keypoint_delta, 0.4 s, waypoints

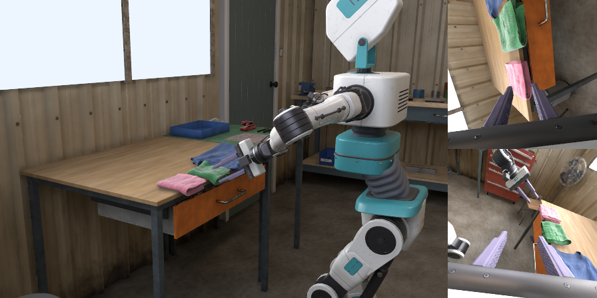R 258 348 1814, -59 50 -63, -80 -25 54, 70. L -15 432 1535, -74 50 45, 42 87 -26, 43. Base. Camera 1303, 0 22 98, 100 0 0

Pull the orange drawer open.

R442529465427403493476479545 L500500500 B500500500
